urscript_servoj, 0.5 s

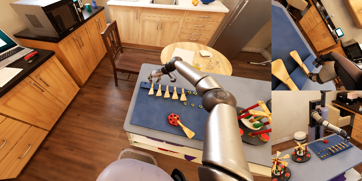R joints 92 18 70 49 -40 -61 -80, 607 -7 81, 9 0 -100, -7 100 0, 25, tips 13 20 105, 20 58 105, 5 58 105, -9 34 55. Torso joints 742. Base. Camera 124 16 606, 58 13 -81, 23 -97 0
servoj([1.6092, 0.3099, 1.2297, 0.8525, -0.6958, -1.0608, -1.3987])
rq_move(176)
set_thumb([0.013, 0.020, 0.105])
set_index([0.020, 0.058, 0.105])
set_middle([0.005, 0.058, 0.105])
set_ring([-0.009, 0.034, 0.055])
set_torso([0.742])
set_base([0.000, 0.000, 0.0000])

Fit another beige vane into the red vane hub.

servoj([1.5749, 0.2451, 1.2195, 0.7519, -0.6943, -1.0250, -1.3807])
set_thumb([0.013, 0.020, 0.104])
